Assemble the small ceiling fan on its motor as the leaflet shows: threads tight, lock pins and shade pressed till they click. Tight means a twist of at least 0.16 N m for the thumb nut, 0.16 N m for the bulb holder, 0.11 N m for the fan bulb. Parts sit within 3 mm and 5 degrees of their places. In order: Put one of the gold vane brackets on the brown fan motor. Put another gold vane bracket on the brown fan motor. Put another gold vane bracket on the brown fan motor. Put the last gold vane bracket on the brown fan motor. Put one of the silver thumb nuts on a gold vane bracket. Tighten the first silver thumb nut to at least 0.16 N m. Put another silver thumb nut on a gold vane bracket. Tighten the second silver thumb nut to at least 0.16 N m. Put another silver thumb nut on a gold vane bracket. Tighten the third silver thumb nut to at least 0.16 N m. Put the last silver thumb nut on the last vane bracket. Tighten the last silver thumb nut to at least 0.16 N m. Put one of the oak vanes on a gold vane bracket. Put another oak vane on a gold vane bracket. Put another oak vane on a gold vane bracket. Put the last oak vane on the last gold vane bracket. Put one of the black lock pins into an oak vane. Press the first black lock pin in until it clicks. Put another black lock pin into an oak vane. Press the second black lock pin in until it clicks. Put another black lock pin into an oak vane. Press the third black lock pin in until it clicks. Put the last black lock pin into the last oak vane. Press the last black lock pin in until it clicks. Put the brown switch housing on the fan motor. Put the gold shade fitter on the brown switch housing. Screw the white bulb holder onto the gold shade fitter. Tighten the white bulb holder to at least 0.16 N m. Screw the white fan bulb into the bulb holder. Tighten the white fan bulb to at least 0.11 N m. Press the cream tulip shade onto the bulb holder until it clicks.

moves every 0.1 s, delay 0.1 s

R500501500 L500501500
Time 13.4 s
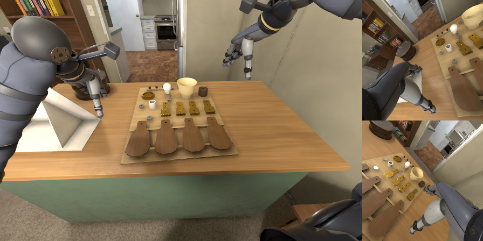C541 R545543365500600500466500594096t515488623i521606624m504606625r487607622l472604602e611508286 L436563343500600500534500406096t515512623i521394624m504394625r487393622l472396602e397567280 E481541

R500499500 L500499500
R500495500e500494500 L500495500e500494500
R500490499e500488500 L500490500e500488500
R500485499e500482500 L500485499e500483500
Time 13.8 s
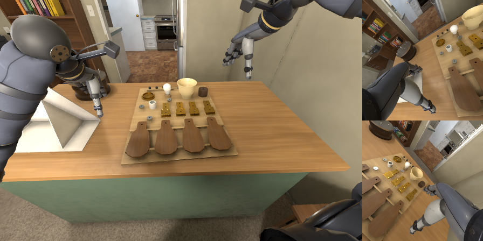C541 R545543365500600500466500594096t515488623i521606624m504606625r487607622l472604602e611509286 L436563343500600500534500406096t515512623i521394624m504394625r487393622l472396602e397567280 E481541

R500480499e500479500 L500480499e500479500
R500475500e499476500 L500475500e500475501
R500473500e498476500 L500473500e501473501
R499477500e499477500 L500477500e501476501
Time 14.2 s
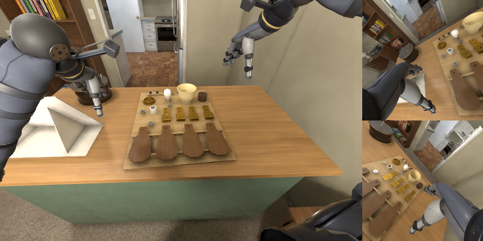C541 R545542365500600500466500594096t515488623i521606624m504606625r487607622l472604602e611509286 L436562343500600500534500406096t515512623i521394624m504394625r487393622l472396602e397567281 E481541

R500480500e500478500 L500480500e500478500
R500479500e500478500 L500479500e500478500
R500478500e499478500 L499478500e500477500
R500481500e500479500 L500480499e500479500
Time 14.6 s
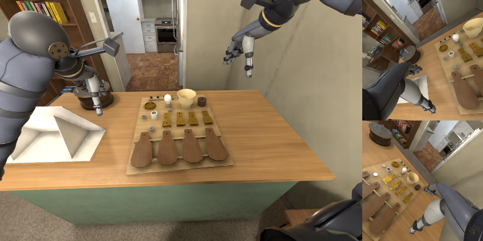C541 R545541365500600500466500594096t515488623i521606624m504606625r487607622l472604602e610509286 L436561343500600500534500406096t515512623i521394624m504394625r487393622l472396602e397567281 E481541

R500481500e500479500 L500481499e500479500
R500480500e500479500 L500481500e500479500
R500480499e500479499 L500480500e500478500
R500481499e500479499 L500480500e500479500
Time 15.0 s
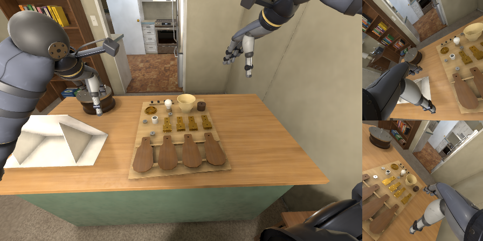C541 R545541365500600500466500594096t515488623i521606624m504606625r487607622l472604602e610509286 L436561343500600500534500406096t515512623i521394624m504394625r487393622l472396602e397567281 E481541

R500481500e500479500 L500481500e500480500
R500481500e500479500 L500481500e500480500
R500480500e500479500 L500481500e500479500
R500480500e500479500 L500480500e500478500
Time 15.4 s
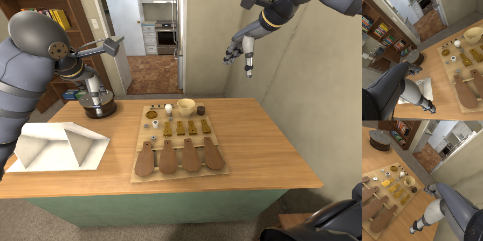C541 R545542365500600500466500594096t515488623i521606624m504606625r487607622l472604602e610509286 L436561343500600500534500406096t515512623i521394624m504394625r487393622l472396602e397567281 E481541

R500481500e500479500 L500481499e500479500
R500484500e501480500 L500484499e499481499
R499489499e501484500 L499489500e499485499
R499495499e501491500 L499495500
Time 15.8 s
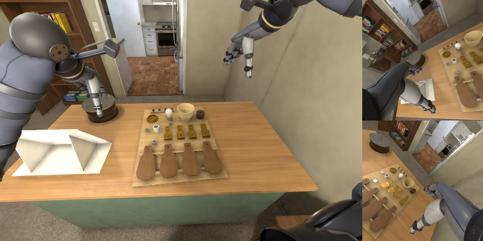C541 R545543365500600500466500594096t515488623i521606624m504606625r487607622l472604602e611509286 L436562343500600500534500406096t515512623i521394624m504394625r487393622l472396602e397567281 E481541

hold
hold
hold
hold
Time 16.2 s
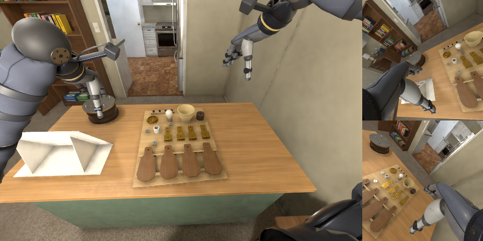C541 R545544365500600500466500594096t515488623i521606624m504606625r487607622l472604602e611508286 L436563343500600500534500406096t515512623i521394624m504394625r487393622l472396602e397567280 E481541

hold
B500500503
B500500510
B500500521
B500500532
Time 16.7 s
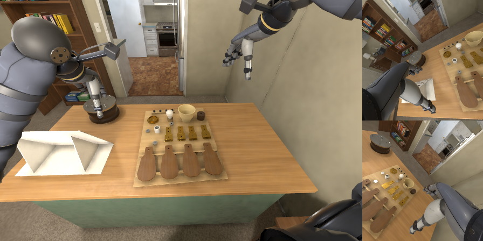C541 R545543365500600500466500594096t515488623i521606624m504606625r487607622l472604602e611508286 L436563343500600500534500406096t515512623i521394624m504394625r487393622l472396602e396567280 E481541

R497500500 B500500542
L497501499 B500500550
R498501500 B500500558
R499501500 B500500565
